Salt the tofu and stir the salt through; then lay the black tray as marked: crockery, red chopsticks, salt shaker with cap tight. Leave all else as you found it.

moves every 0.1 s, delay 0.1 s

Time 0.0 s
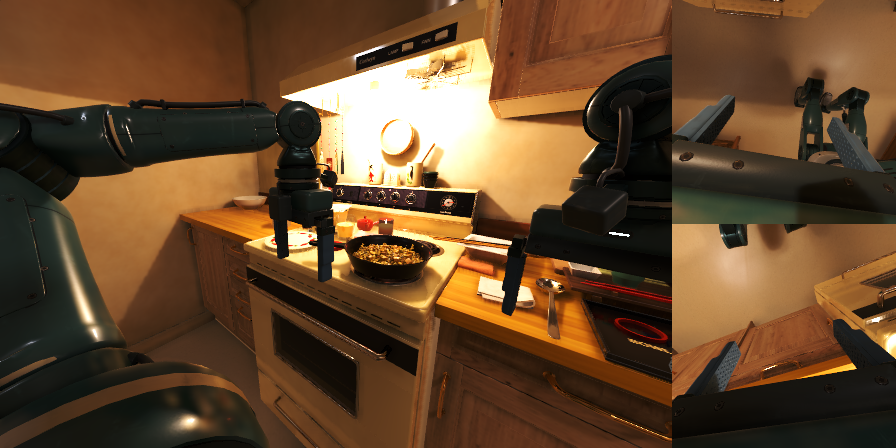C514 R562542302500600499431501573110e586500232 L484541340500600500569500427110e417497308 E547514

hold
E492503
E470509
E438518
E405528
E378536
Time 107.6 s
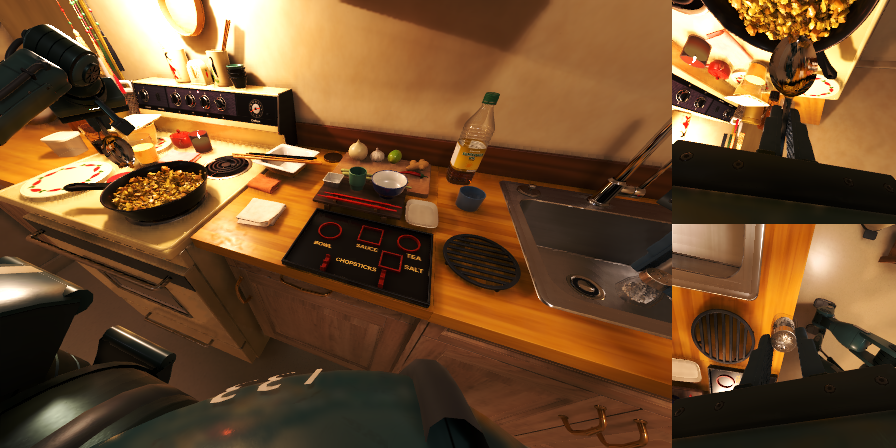C542 R601562294501600500508500400028e626510222 L362546389442564551434500425008e378537292 E520542

L500499500
hold
hold
hold
L500500500
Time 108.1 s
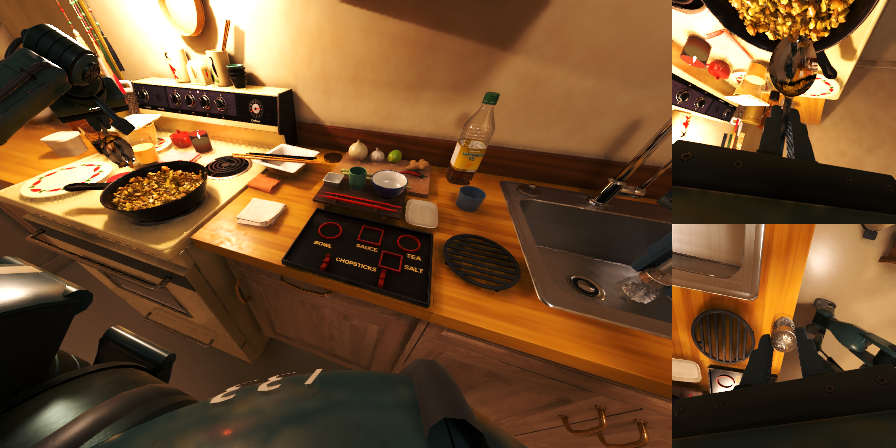C542 R601562294501600500508500400028e626510222 L362546389442564551434500425008e378537293 E520542

L497504507502501501500
L493511518504502504500
L490516526506503507500
L489517529508503508500
L489516529508504508500
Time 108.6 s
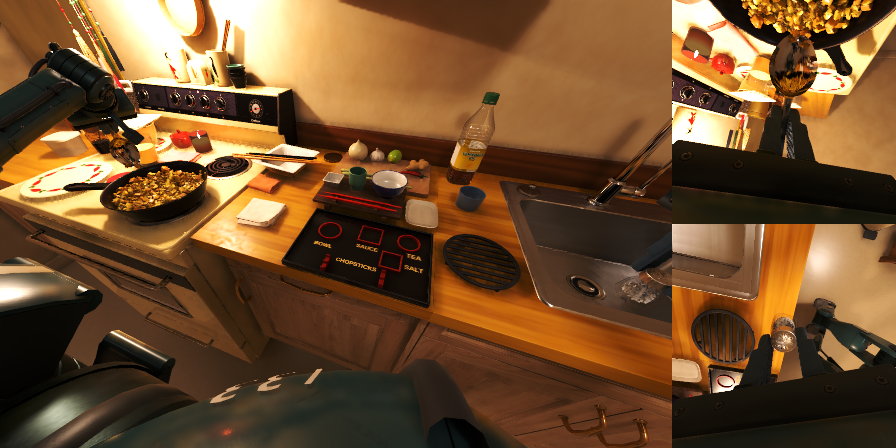C542 R601562294501600500508500400028e626510222 L359551397440557557432500427008e379538294 E520542

L489516528508504508500
L490517527507504507500
L490517524507503507500
L492517519505502505500
L494516512
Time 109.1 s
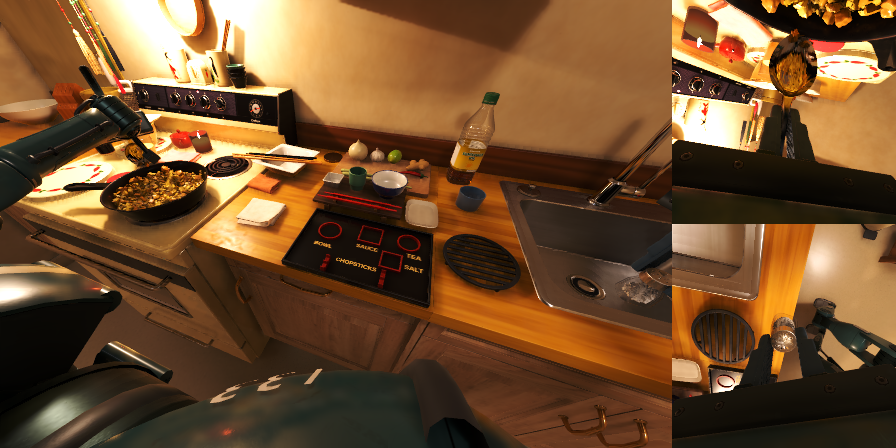C542 R601562294501600500508500400028e626510222 L353561411437540567427500432008e382541299 E520542

L495515508e504500506
L495515505
L497511504
hold
hold
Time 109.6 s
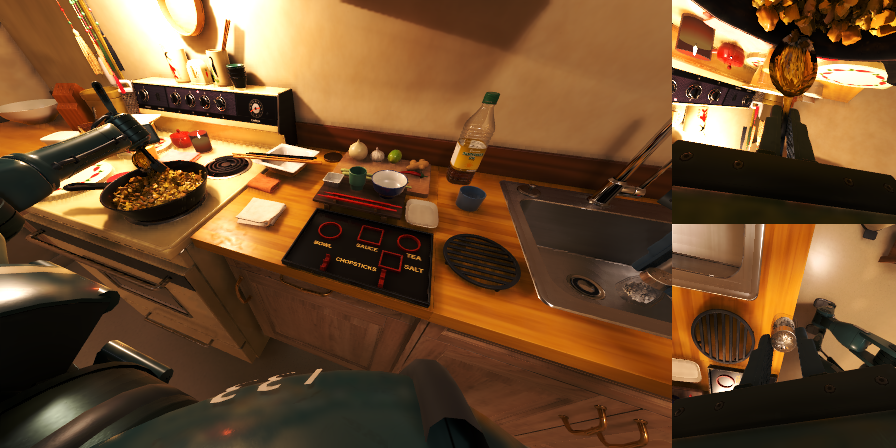C542 R601561294501600500508500400028e626510222 L351568415438540567427500432008e385542303 E520542

L500499499
hold
hold
hold
hold
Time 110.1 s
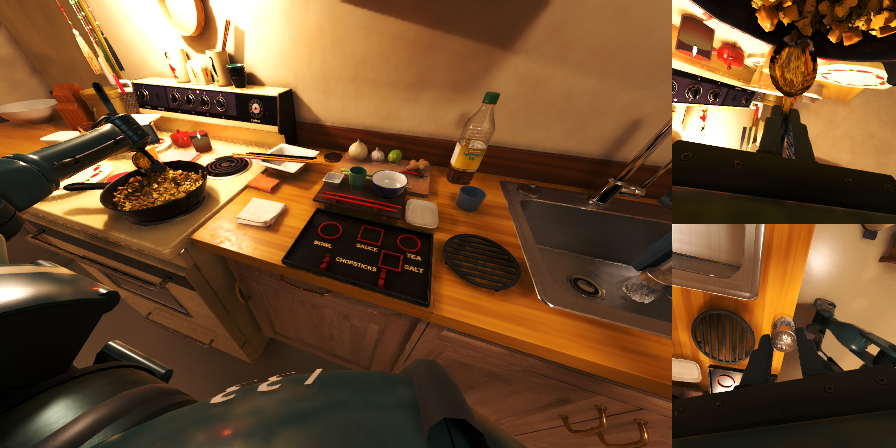C542 R601561294501600500508500400028e626510222 L351568415438540567427500432008e385542303 E520542

L499500501
L498500502
L498500502
L498499502
L500500500
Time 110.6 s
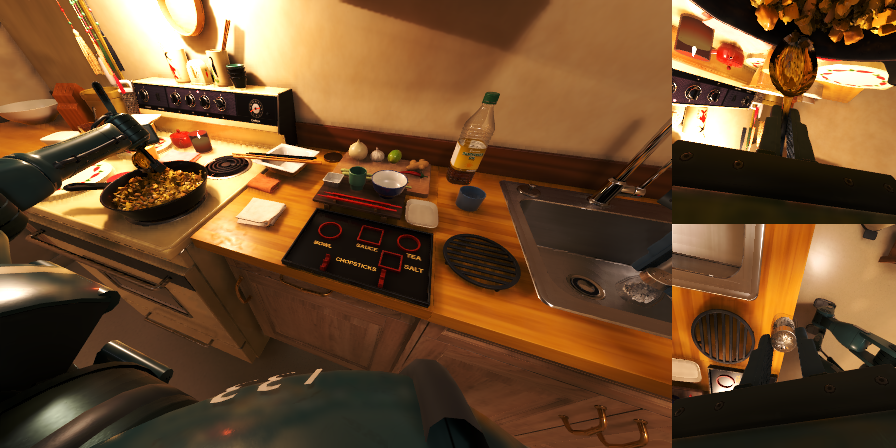C542 R601561294501600500508500400028e626510222 L350568416438540567427500432008e385543303 E520542

L501500499
hold
hold
hold
hold
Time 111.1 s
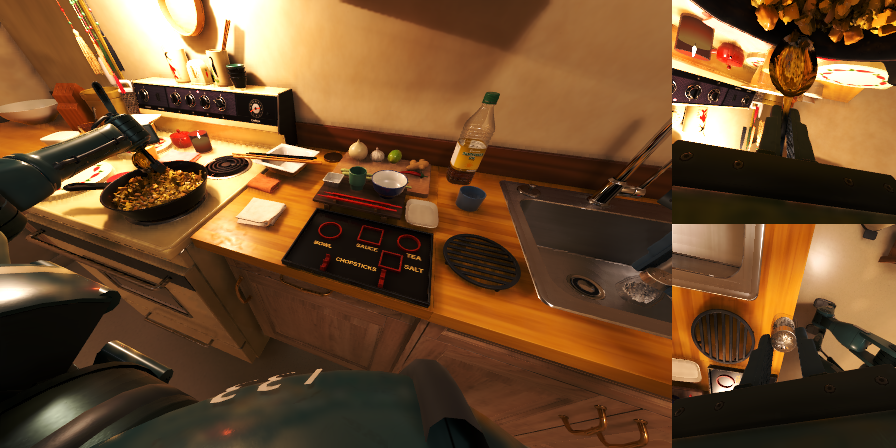C542 R601561294501600500508500400028e626510222 L350568415438540567427500432008e385543303 E520542

L500499501
L499499502
L499500502
L500500500
hold
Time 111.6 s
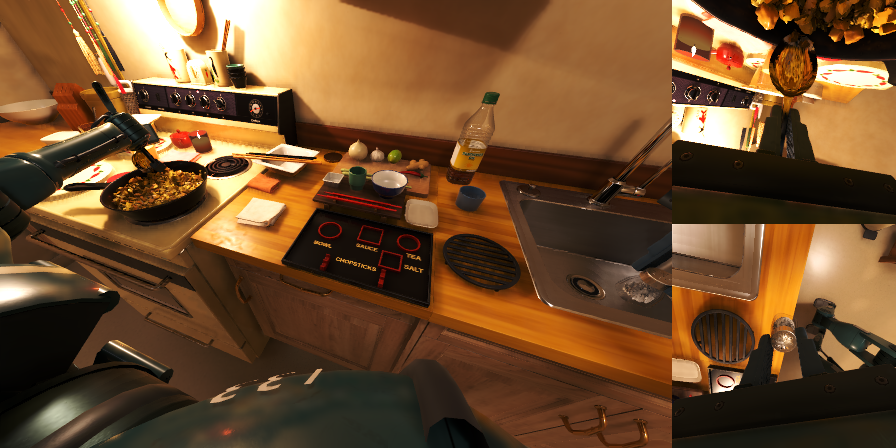C541 R601561294501600500508500400028e626510222 L350568416438540567427500432008e386543304 E520542

hold
hold
hold
hold
hold
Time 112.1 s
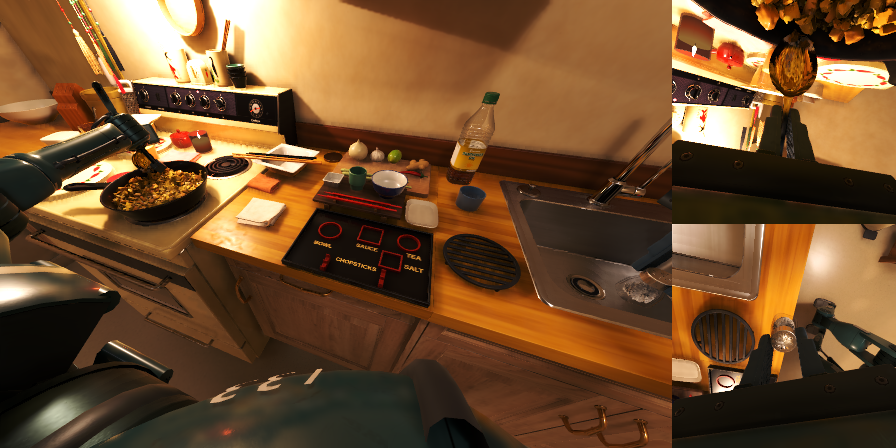C542 R601561294501600500508500400028e626510222 L350568416438540567427500432008e385543303 E520542

L499499501
L498498502
L497496502501500501500
L497496503
L497496503
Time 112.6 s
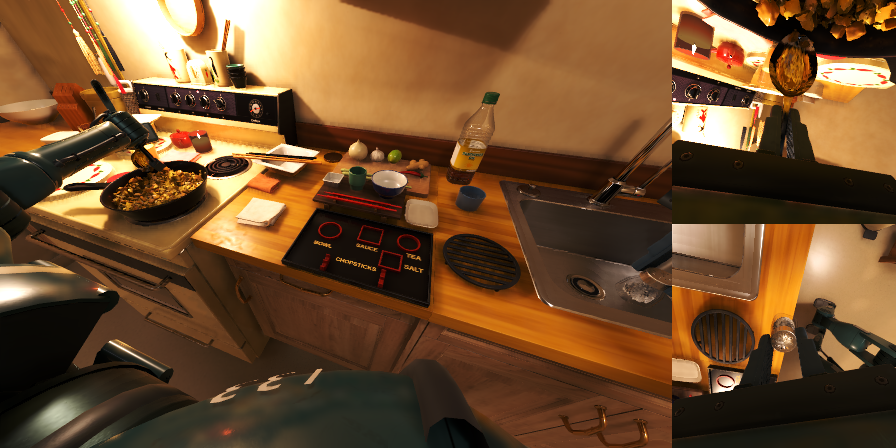C541 R601561294501600500508500400028e626510222 L350567416438540567427500432008e386542304 E520542

L497496503
L497496503
L497496503
L498496503
L498495502
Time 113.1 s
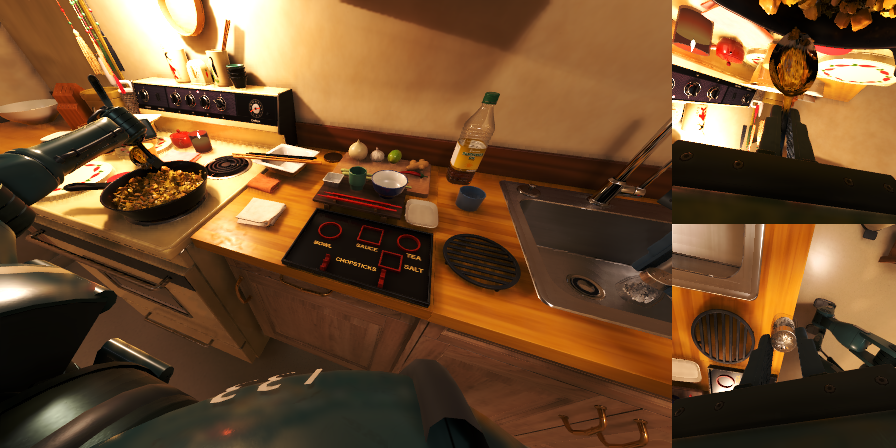C541 R601561294501600500508500400028e626510222 L349565417438540567427500432008e387542305 E520542

L499494501
L502489498
L507484493
L512478486
L516475482
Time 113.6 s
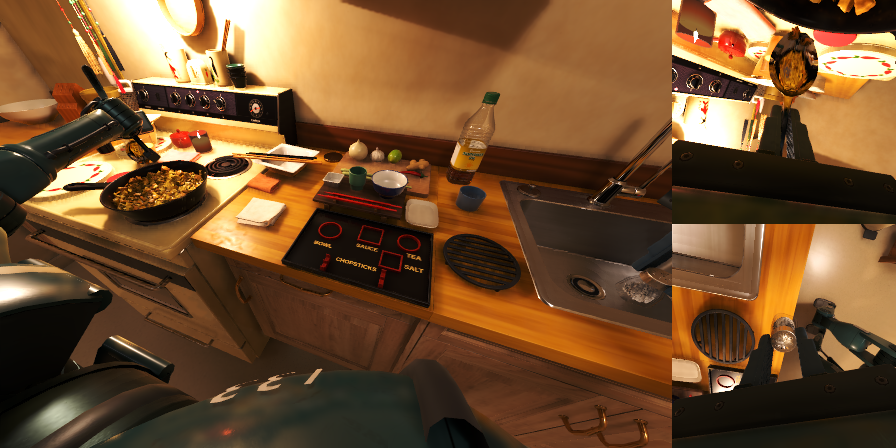C542 R601561294501600500508500400028e626510222 L350559415437539568427500432008e386541304 E520542

L511483487
L504494495
hold
hold
L500499500
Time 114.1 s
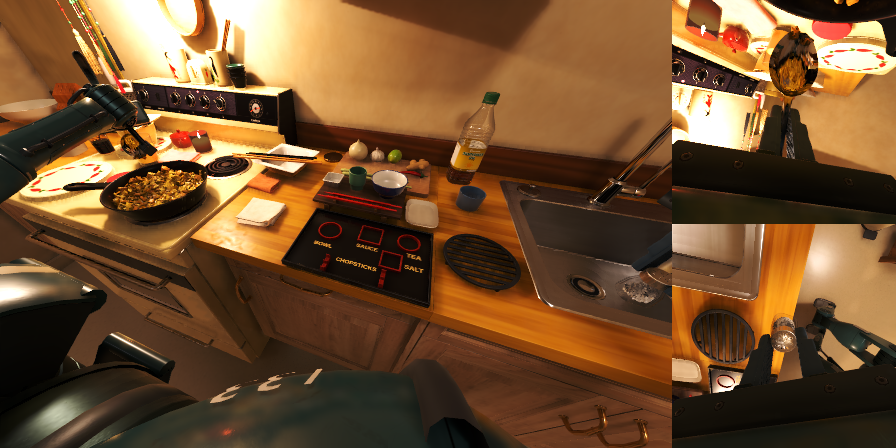C542 R601561294501600500508500400028e626510222 L354553411437539568427500432008e383540299 E520542

L502498495498500498500
L506494482495498494500
L510490470492496492500
L512488466491496491500
L512488466491496490500
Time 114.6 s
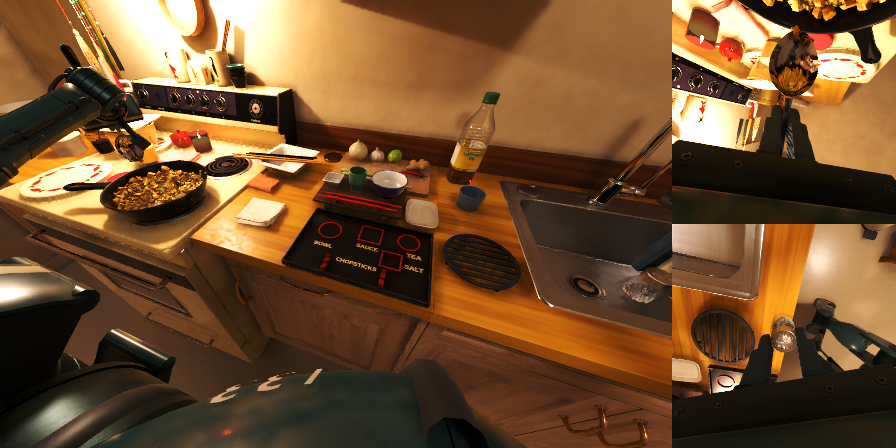C542 R601561294501600500508500400028e626510222 L357550402439549562429501429008e381539296 E520542

L512489466490495490500
L510491471491496492500
L506495485
hold
hold
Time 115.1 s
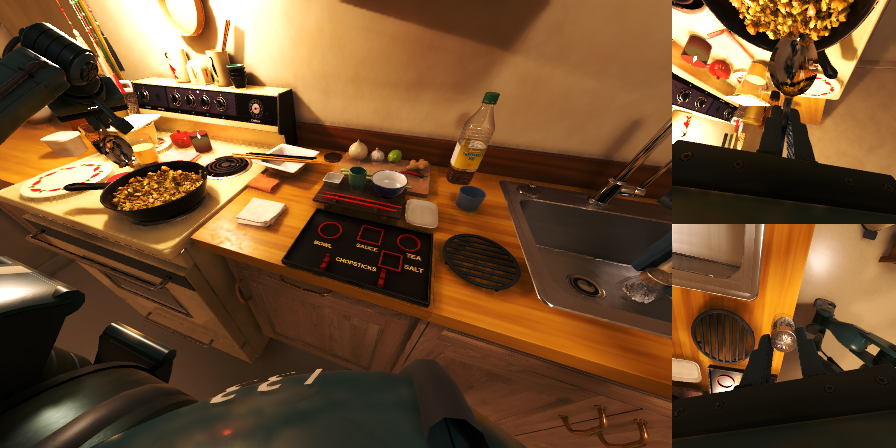C541 R601561294501600500508500400028e626510222 L362546389443564551434500425008e378537293 E520542

L500500500
hold
hold
hold
hold
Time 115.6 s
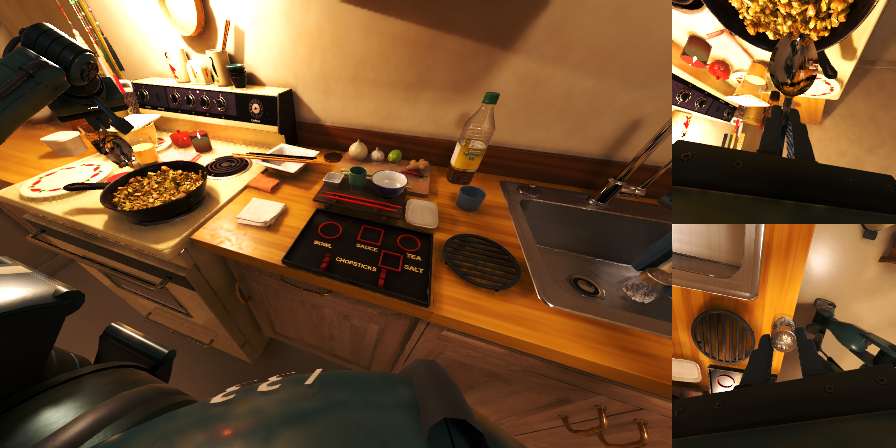C542 R601561294501600500508500400028e626510222 L362546389443564551434500425008e378537292 E520542

hold
hold
hold
hold
L500500500500500499500
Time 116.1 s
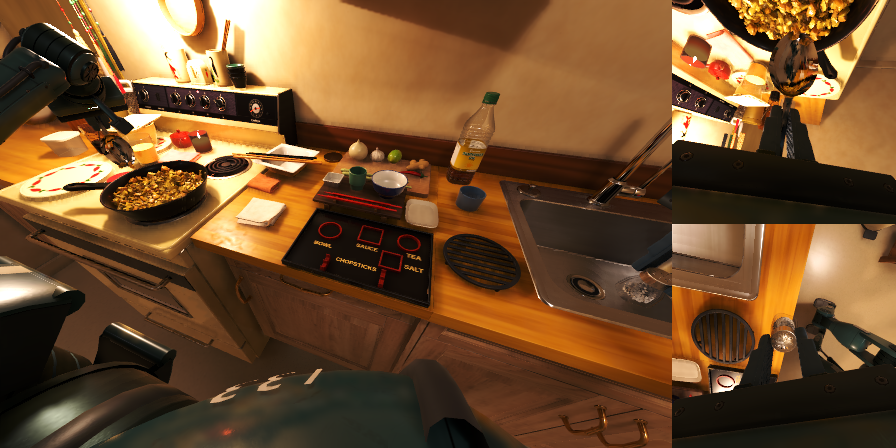C542 R601561294501600500508500400028e626510222 L362546389443564551434500425008e378537292 E520542

hold
L500499500500500500500
hold
hold
hold
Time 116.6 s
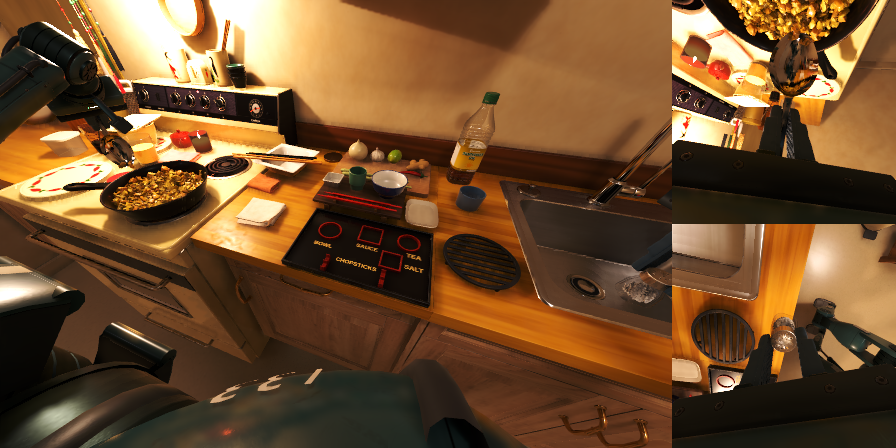C542 R601561294501600500508500400028e626510222 L362546389443565551434500425008e378537293 E520542

hold
hold
hold
hold
hold
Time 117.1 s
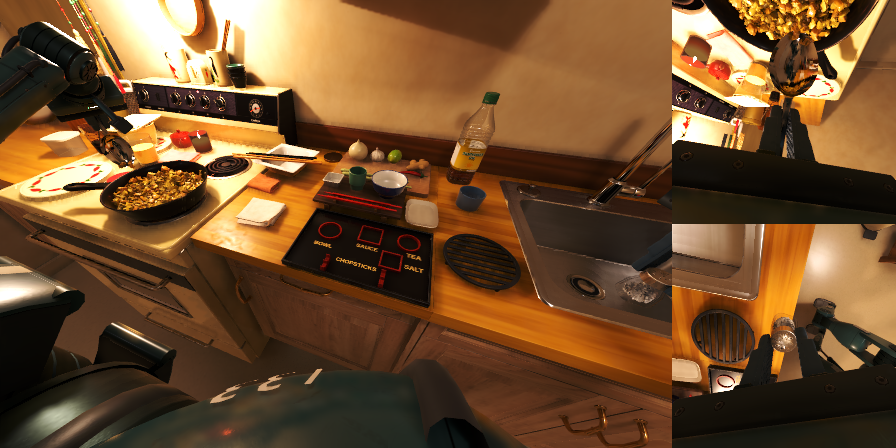C542 R601561294501600500508500400028e626510222 L362546389443565551434500425008e378537293 E520542

hold
hold
hold
hold
hold
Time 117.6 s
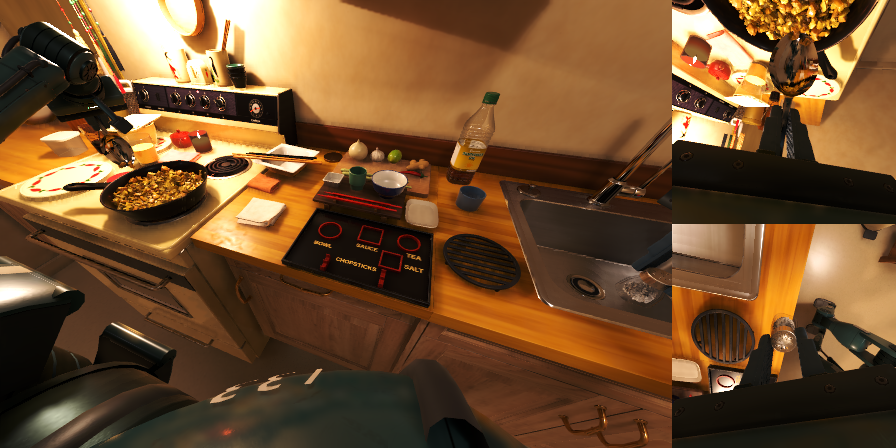C542 R601561294501600500508500400028e626510222 L362546389443565551434500425008e378537293 E520542

hold
hold
hold
hold
hold
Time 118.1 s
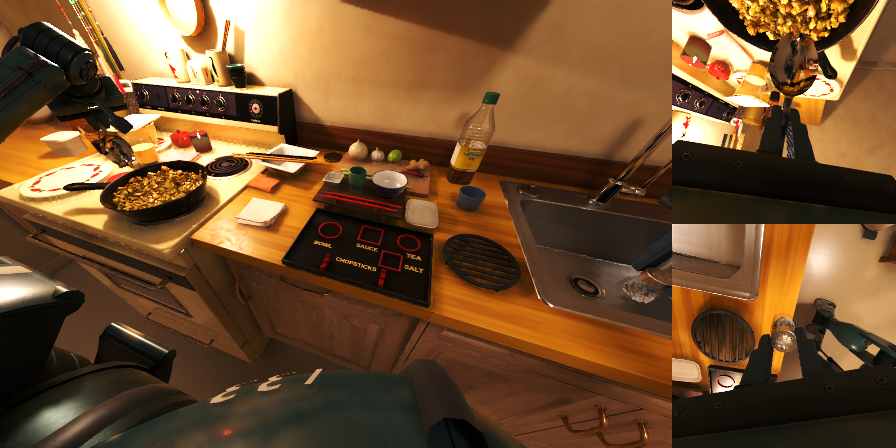C542 R601561294501600500508500400028e626510222 L362546389443565551434500425008e378537293 E520542

hold
hold
hold
hold
hold
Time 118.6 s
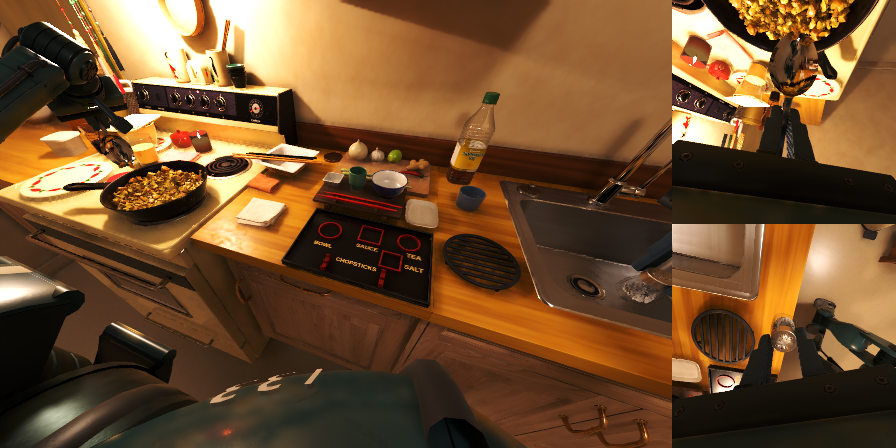C542 R601561294501600500508500400028e626510222 L362546389443565551434500425008e378537293 E520542

hold
hold
hold
hold
hold
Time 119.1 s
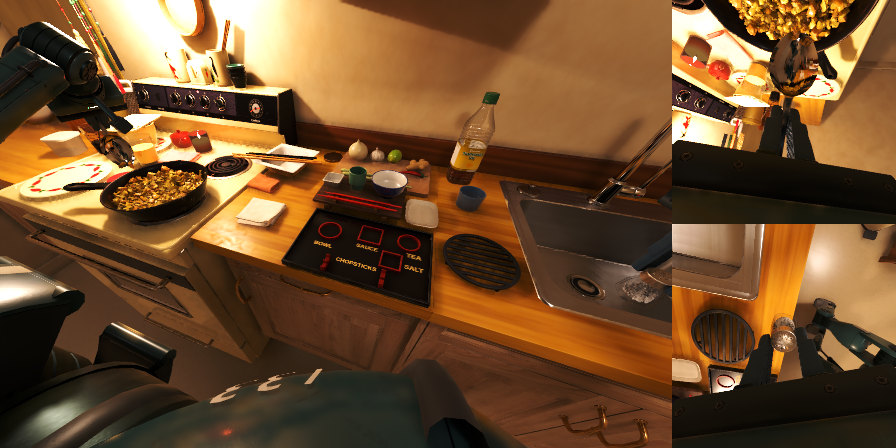C542 R601561294501600500508500400028e626510222 L362546389443565551434500425008e378537293 E520542

hold
hold
hold
hold
hold
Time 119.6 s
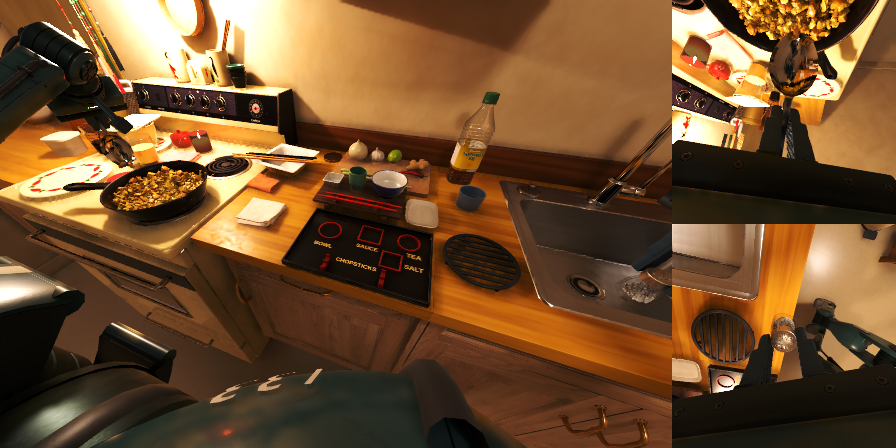C542 R601561294501600500508500400028e626510222 L362546389443565551434500425008e378537293 E520542

hold
hold
hold
hold
hold
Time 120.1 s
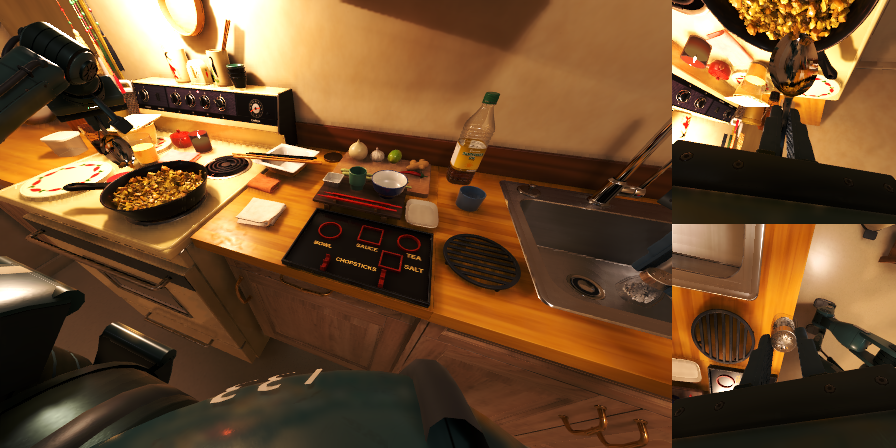C542 R601561294501600500508500400028e626510222 L362546389443565551434500425008e378537293 E520542

hold
hold
hold
hold
hold
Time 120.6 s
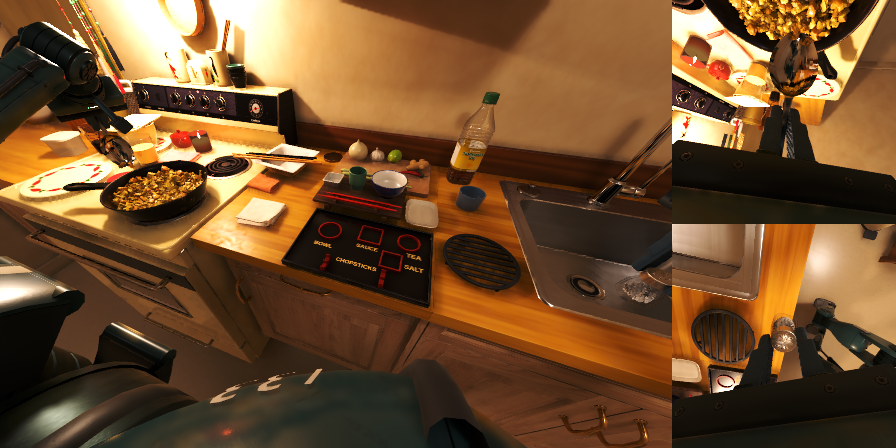C542 R601561294501600500508500400028e626510222 L362546389443565551434500425008e378537293 E520542

hold
hold
hold
hold
hold
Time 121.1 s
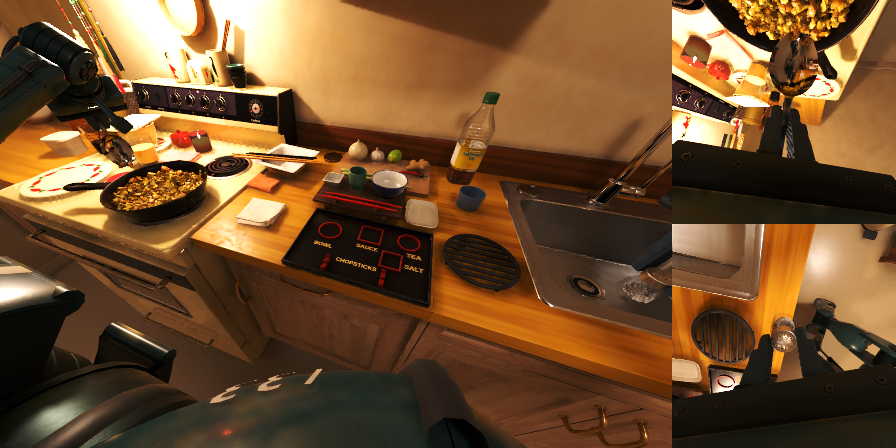C542 R601561294501600500508500400028e626510222 L362546389443565551434500425008e378537293 E520542

hold
hold
L497507509505501506500
L495515518511502511500
L493519522513503513500
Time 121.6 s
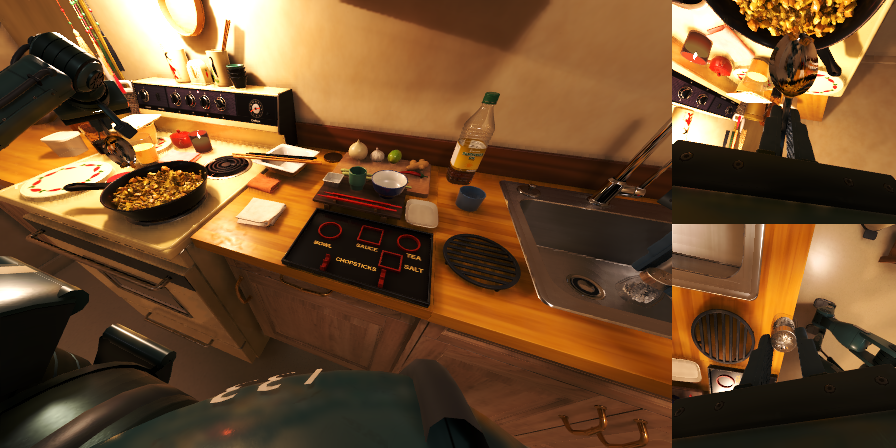C541 R601561294501600500508500400028e626510222 L361547391441561553433500425008e378538292 E520542

L493517521513503513500
L494517521513503513500
L495516520513502513500
L495517520513502514500
L495516519512503513500
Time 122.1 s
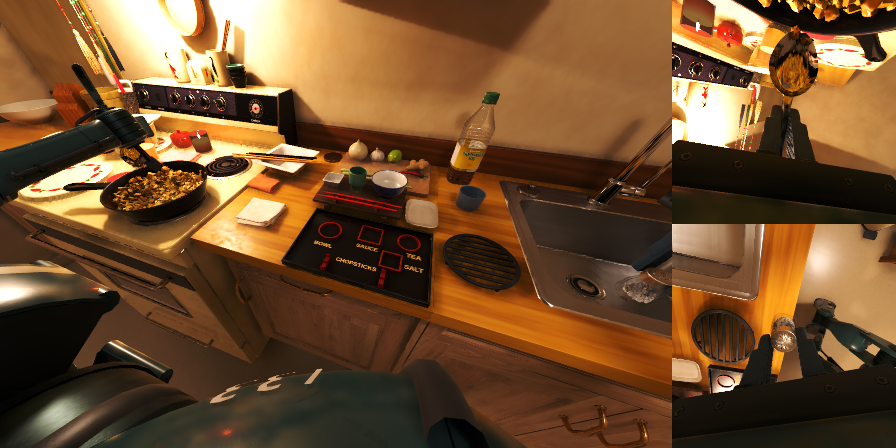C542 R601561294501600500508500400028e626510222 L358558403433528568429501430008e378540292 E520542

L496516515508503509500
L496516511504502505500
L495516509502500502500
L495515507501500501500
L497510504
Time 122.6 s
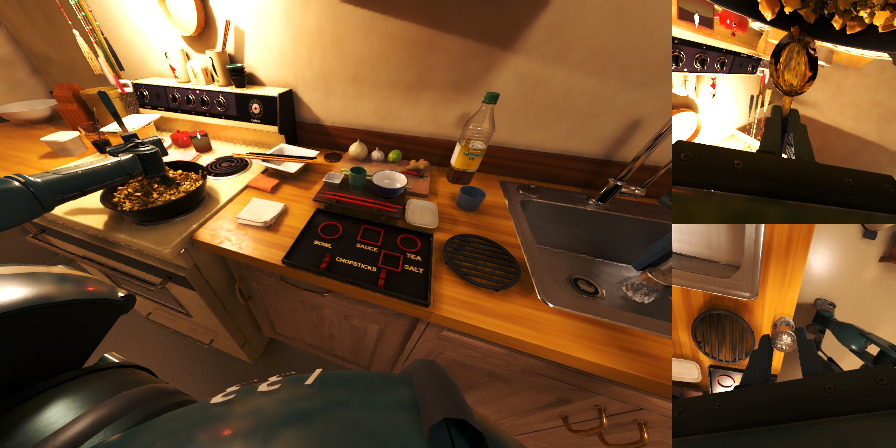C542 R601561294501600500508500400028e626510222 L355566410433513573427500432008e381544297 E520542

hold
hold
hold
hold
L499499500
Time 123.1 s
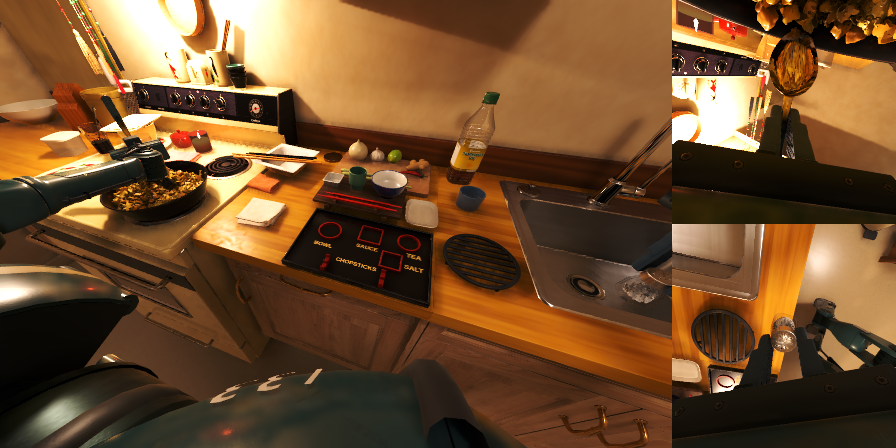C542 R601561294501600500508500400028e626510222 L355569411433512573426500432008e382545298 E520542

L498499501
hold
L499500502
L499500502
L498500502
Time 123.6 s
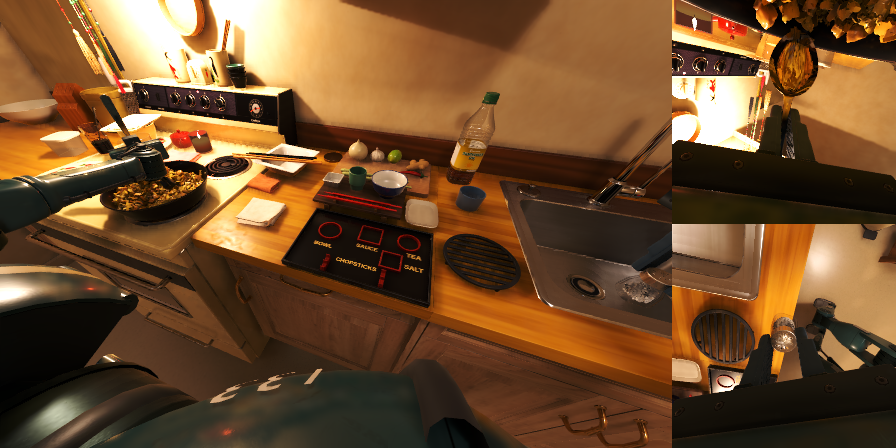C542 R601561294501600500508500400028e626510222 L354569411433512573426500432008e382545299 E520542

L500500500
hold
hold
hold
hold
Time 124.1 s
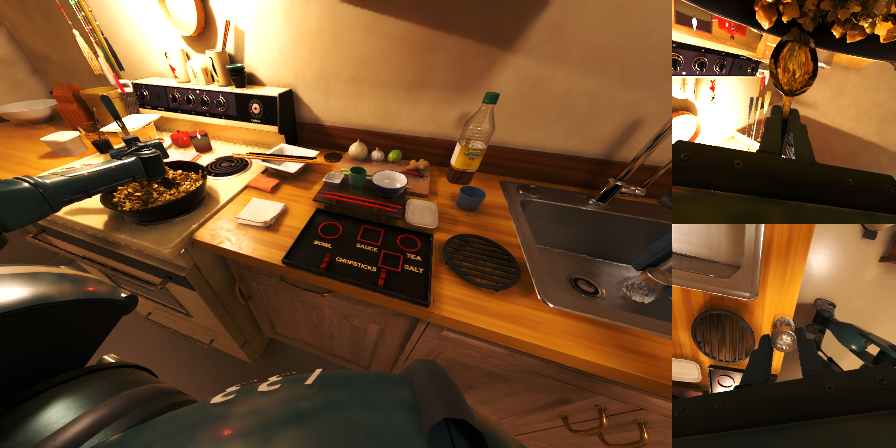C542 R601561294501600500508500400028e626510222 L354569412433513573426500432008e382545299 E520542

hold
hold
hold
hold
hold
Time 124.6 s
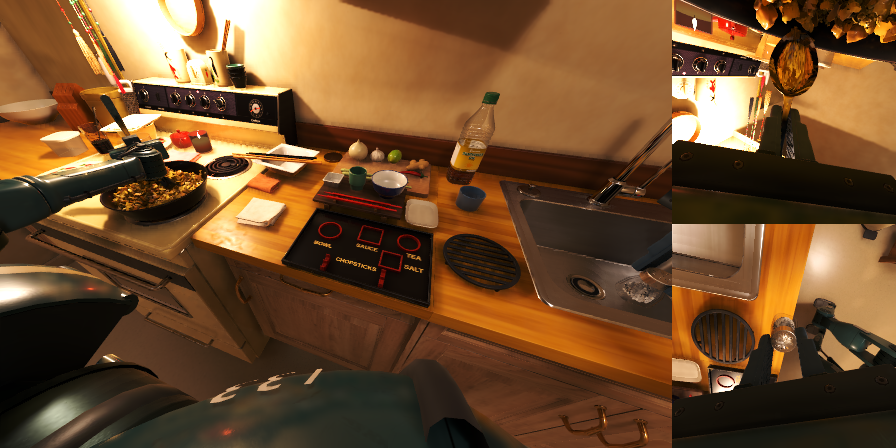C542 R601561294501600500508500400028e626510222 L354569412433513573426500432008e382545299 E520542

hold
hold
hold
hold
hold
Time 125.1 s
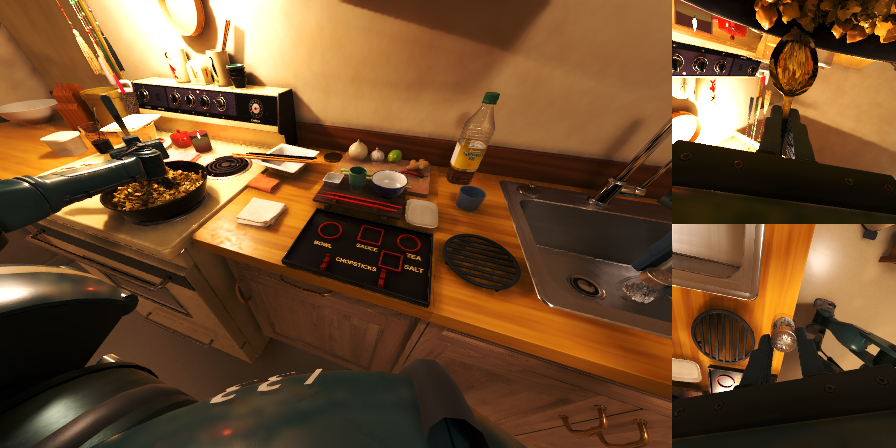C542 R601561294501600500508500400028e626510222 L354569412433513573426500432008e382545299 E520542

hold
hold
hold
hold
hold
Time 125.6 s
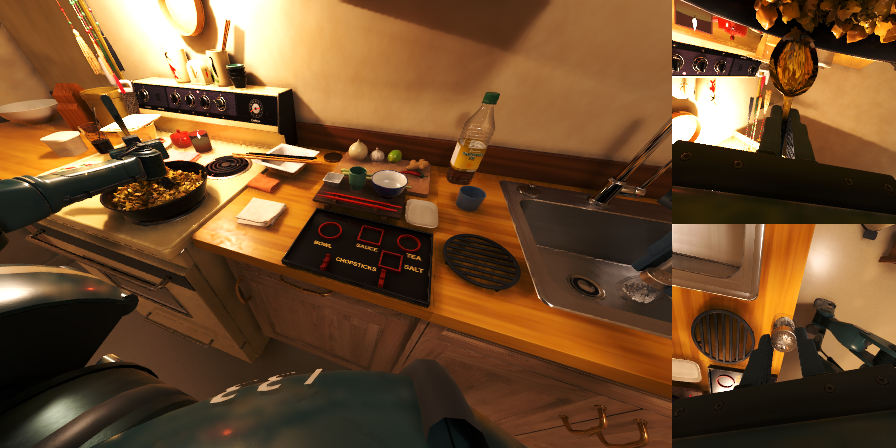C542 R601561294501600500508500400028e626510222 L354569412433513573426500432008e382545299 E520542

L499499501501501500500
L500499502501502500500
L500500503501503500500
L501500503500504500500
L501500503500504500500
